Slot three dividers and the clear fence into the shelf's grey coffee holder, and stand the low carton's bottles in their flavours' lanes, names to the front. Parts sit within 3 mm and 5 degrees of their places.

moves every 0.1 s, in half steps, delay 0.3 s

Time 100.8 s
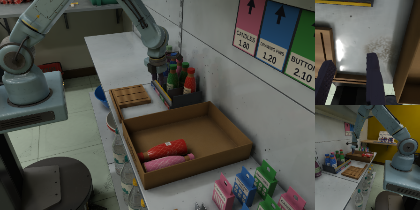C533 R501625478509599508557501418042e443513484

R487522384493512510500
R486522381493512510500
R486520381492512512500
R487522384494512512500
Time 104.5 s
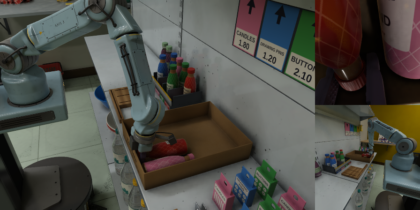C533 R485651401490599496535500406032e459534444

R541420516511500474500
R532438512510500476500
R547464517509500478500
R570486526507500481500
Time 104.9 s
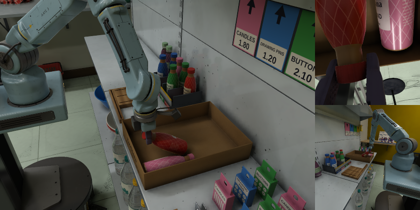C533 R494631404510600503535499406032e447519441

R581500530
R573506528
R545496518
R517474506501500498490
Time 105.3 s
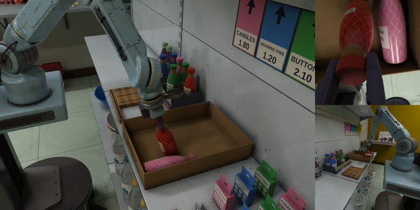C533 R506623408524597509535500406032e447519440

R504434500
R500408500500500500500
R499412502
R498428499
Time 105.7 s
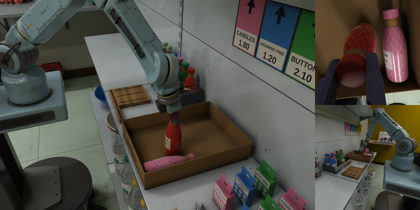C533 R514620412525597509535500406032e447518444

R500460500
hold
hold
hold
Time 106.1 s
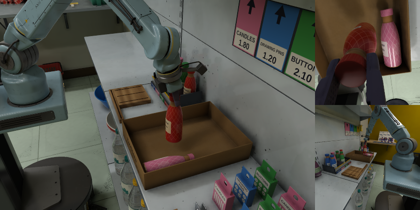C533 R514602412524597509535500406032e443512447

R497498537500494500500
R493500575500488500500
R491498605500482500500e482476540
R491500614500480500500e480476544
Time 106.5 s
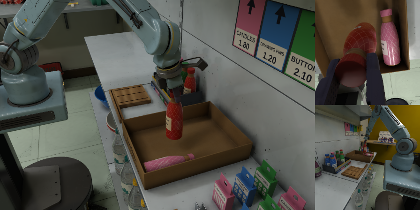C533 R514602412524597509535500406032e443512447

R490500621500480500500e482480549
R490500625502480501500e484482550
R491498619502480501500
R492498622500478500500
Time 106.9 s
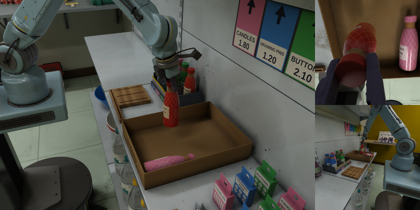C533 R512602432523597511546499411032e439507456

R490500621500478500500
R491500619502480501500
R496498614502482501500
R506498608500482500500
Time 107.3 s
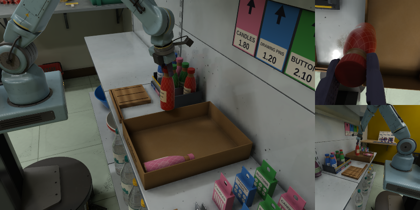C533 R510603463521597515561499421032e435504470

R527502579500488500500
R548504551500494500500
R559506530
R558504523
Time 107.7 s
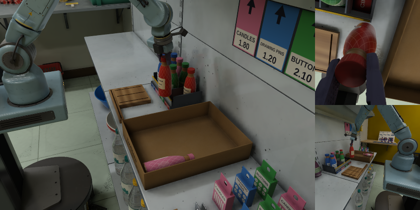C533 R510603487518597518572500430032e436506480

R535502511
R512498504500500500500
hold
hold
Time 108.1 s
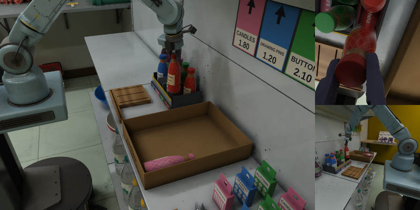C533 R521604494518597518573500431032e442512484

R504518500
R507536504e521520495
R509550505
R505556503
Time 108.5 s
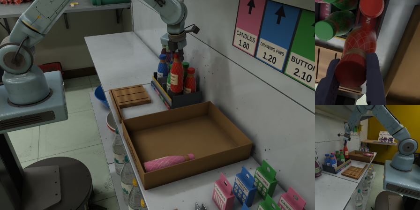C533 R523604494518597518573500431032e443513484

R504558502502498501500
R500552500
R498538499500500500500
R500528500
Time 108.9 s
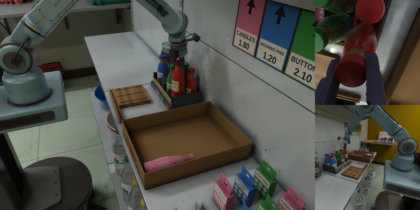C533 R524616495518597518573500431032e450520484

R500514500
hold
hold
R500504500500500500510
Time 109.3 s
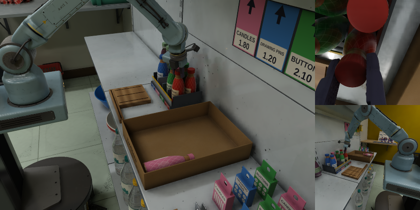C533 R525624495518597518573500432032e452523484

hold
hold
hold
R498496499
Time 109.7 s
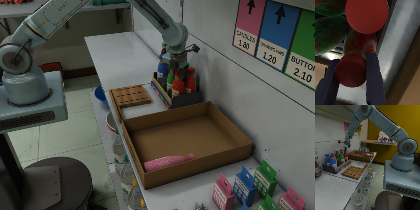C533 R525624495518597519573500432039e452523483

R498474495
R497454485
R492458453496506503500
R489478420496512504500
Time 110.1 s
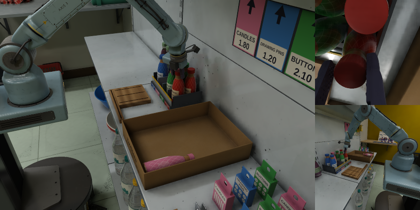C533 R524624495517597519573500432042e451522483

R487502397495514506500
R487520388495516506500
R495530385494516508500
R505530384494516508500
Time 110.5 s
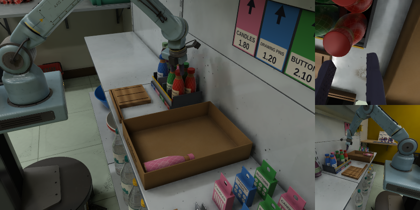C533 R523617485517597516570500429042e449518480

R517530387494516508500e530536450
R523530388495518506500
R527530388495518506500
R529530389494516508500
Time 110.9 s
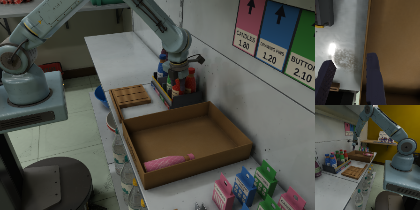C533 R522623457512599509560500420042e455524468

R526532387494516508500
R519530387496516507500
R514528388496516507500
R512528392496516507500
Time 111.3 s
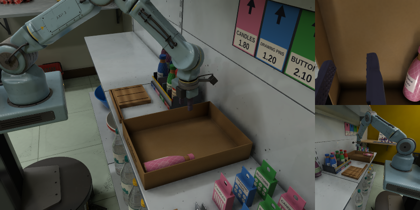C533 R528629435508600505550500413042e461533460

R509526406496514507500
R507520429496510504500
R502510461497506501500
R500502487
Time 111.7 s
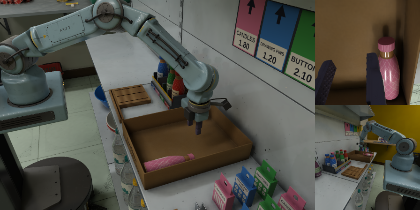C533 R532635410502600501539500408042e466549446

R500500500500500500500
hold
hold
R488524496
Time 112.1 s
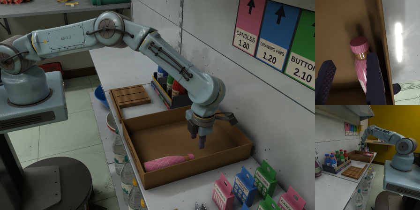C533 R532638400500600500534500406042e467556440

R479550492
R478562491
R483560494
R491558495
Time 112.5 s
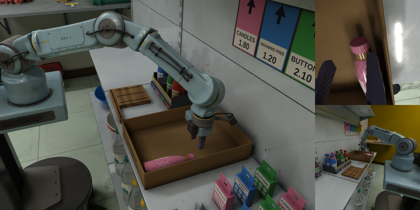C533 R531640400500600500534500406042e467557440

R496552498
R498536504
R500516504
R500504504
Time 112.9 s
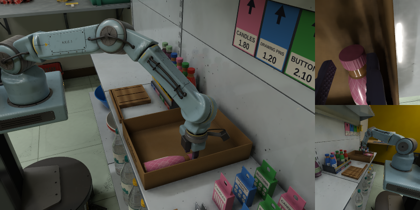C533 R528653398500600500534500406042e468562438

hold
hold
R500498500500500500489
hold
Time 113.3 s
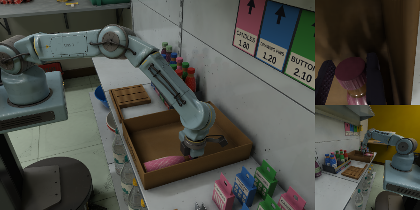C533 R527658399500600500534500406042e469565438

hold
hold
R500500500500500500497
hold
